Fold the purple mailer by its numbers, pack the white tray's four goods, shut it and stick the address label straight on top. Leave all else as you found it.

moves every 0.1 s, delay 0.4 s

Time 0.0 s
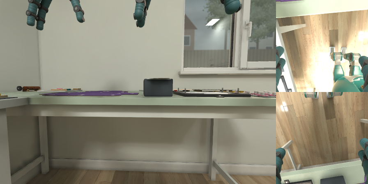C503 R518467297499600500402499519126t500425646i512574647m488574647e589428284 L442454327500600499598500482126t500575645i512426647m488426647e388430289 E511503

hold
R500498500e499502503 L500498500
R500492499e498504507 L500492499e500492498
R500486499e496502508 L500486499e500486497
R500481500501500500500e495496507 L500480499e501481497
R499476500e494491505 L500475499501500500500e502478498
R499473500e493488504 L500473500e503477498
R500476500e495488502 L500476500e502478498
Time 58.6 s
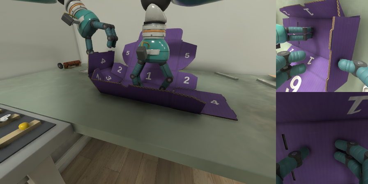C525 R509533328499600501409499541044t500469644i512530646m488529646e573469289 L473508349559577474430564531050t500534630i512467632m488467632e395469304 E513525

L517509493
L505507498500500500500
L495503503500500501500t500503502
L483499508501500503500
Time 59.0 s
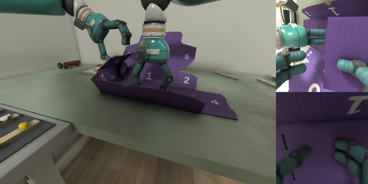C525 R509533328499600501409499541044t500469644i512530646m488529646e573469289 L488508343571562469443578525048t500532630i512467632m488467632e397476305 E513525

L474495512502500504500t500504502e492487497
L467494515502500506500
L465495516503500507500t500503500
L466494516504500509500
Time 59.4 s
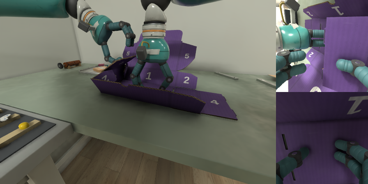C525 R509533328499600501409498541044t500469644i512531646m488529646e573469289 L489508342571563468443578525048t500532631i512467632m488467632e398477305 E513525

L470490514505500512500
L478486511505500513500t500499500
L486483507505500512500
L492485504504500509500t500498499
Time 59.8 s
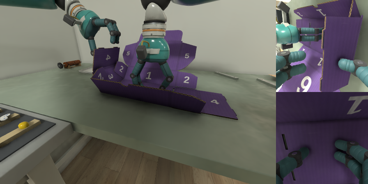C525 R509533328499600501409499541044t500468644i512530646m488529646e573468289 L474506349565570471436571529051t500535632i512467632m488467632e395472304 E513525

L495490502502500505500
L498496502501500503500
L499499502
hold
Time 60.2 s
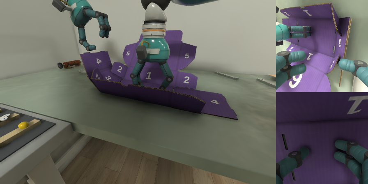C525 R509533328499600501409499541044t500469644i512530646m488529646e573468289 L466500353553582477425558533051t500535632i512467632m488467632e395465305 E513525

hold
R502498499i500502501 L503501499501500501500
R505488498t500495501i500505501m500507501 L506501497502500503500
R509472497501499501500t500491501i500509501m500510501 L509500496502500506500
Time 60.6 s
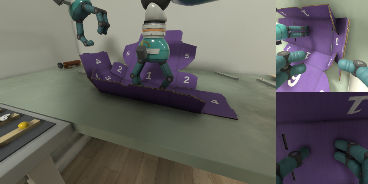C525 R509533328499600501409499541044t500469644i512530646m488529646e573468289 L464498353548585479422553534050t500534631i512467632m488467632e396462305 E513525

R513463496501497501500t500490500i500510500m500510500 L511500494503500508500e506491503
R520469498502491503500 L514500492504500510500
R526481499503486504500t500496500 L515500491505500511500
R528489500504484504500i500502500m500502500 L517502491505500512500
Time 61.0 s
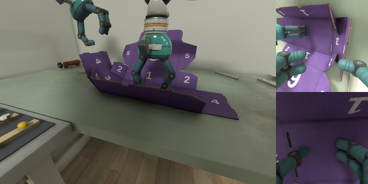C525 R510529327499600501409498541051t500465645i512534646m488534647e575467289 L466498352545587480421549535050t500534631i512467632m488467632e396462305 E513525

R528490501505484504500 L517500491505500512500
R527491501505483505500 L516500491505500512500
R527492501504483505500e528497484 L517501490505500512500
R527492501504484504500 L518503490505500512500
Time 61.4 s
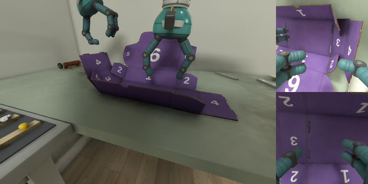C525 R520518326494600505404493526068t500457645i512542646m488542647e585462285 L471499349531594486414534538050t500534631i512467632m488467632e399459307 E513525

R528491501504484504500 L519506490505500511500
R527492501504483505500 L520516490504500509500
R526494501505483504500 L520528490502500506500
R522499504505484503500 L517533492e512511505
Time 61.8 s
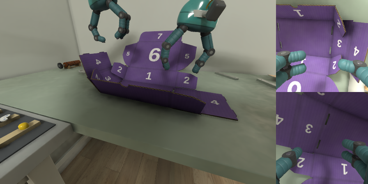C525 R530514327486599509401486503069t500456646i512543647m488543647e599461278 L478499345516599493410517540050t500534631i512467632m488467632e407456310 E513525

R516504507505484503500 L514534494
R512511509506483502500 L509534496
R509515511507483501500 L505534498
R508516512507484501500 L502533499501500500500
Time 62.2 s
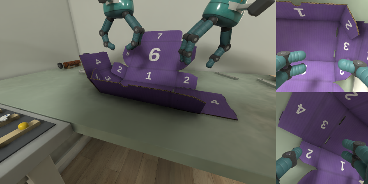C525 R543510327476596512405480474069t500456646i512543647m488543647e610461270 L487507341501600499409502540050t500534631i512467632m488467632e416457314 E513525

R508517512507484501500 L501531500
R507518511507484501500 L500529500
R505519510506485502500e501510498 L500526500
R499523507505491504500 L500520500
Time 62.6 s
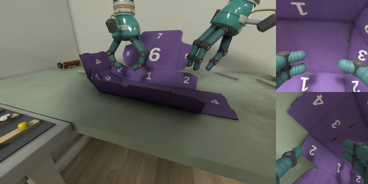C525 R548515332470594514416481449069t500456646i512543647m488543647e613465266 L491522339501600499409502540050t500534631i512467632m488467632e419464315 E513525

R493524505505497507500 L500514500
R488516504505499509500 L500511500
R486505504504500509500 L500509500
R489500503503500506500 L500507500
